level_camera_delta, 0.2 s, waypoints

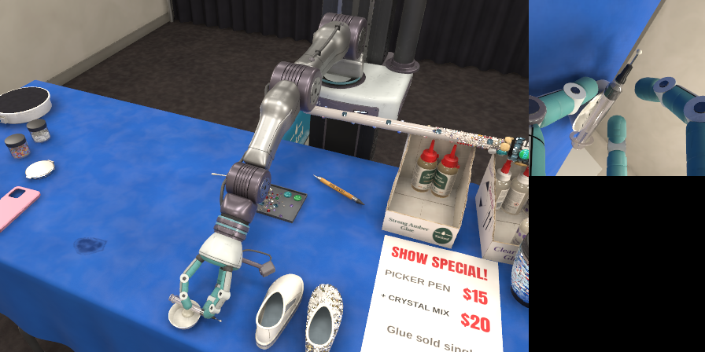R -116 640 423, -35 60 -72, -29 -80 -53, 32, tips 0 -23 123, 19 11 123, -20 11 123. Camera 670, -1 64 77, 100 1 0

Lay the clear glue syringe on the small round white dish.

R506490513502500499512t500493500i506503501m494503500
